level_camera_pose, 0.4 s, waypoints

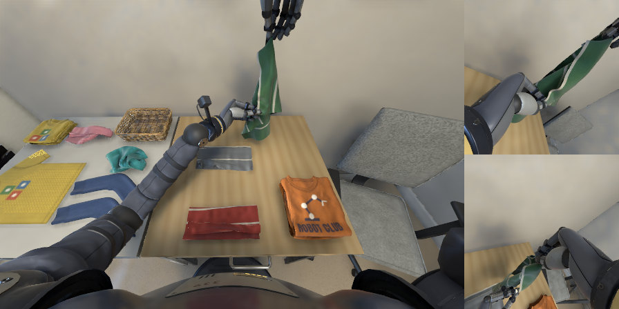R 99 130 496, 5 98 19, 69 -17 70, 0, tips 14 40 125, 21 51 126, 5 49 126, -13 47 121, -28 49 109. L 84 330 444, 99 9 9, 9 1 -100, 0, tips 13 -42 125, 17 -51 126, 3 -49 125, -13 -47 122, -27 -49 110. Base. Head 0 52. Camera 1407, 0 79 61, 100 0 0
R525533374505598519569483570000t500500500i500500500m500500500r500500500l500500500 L521583361599509509509501400000t500500500i500500500m500500500r500500500l500500500 B500500500 E500500

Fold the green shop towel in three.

R526533373500598522554482582000t503527488i499487494m500492496 L512574362595530502501504400000t505478491i502514494m501505497 B501500500
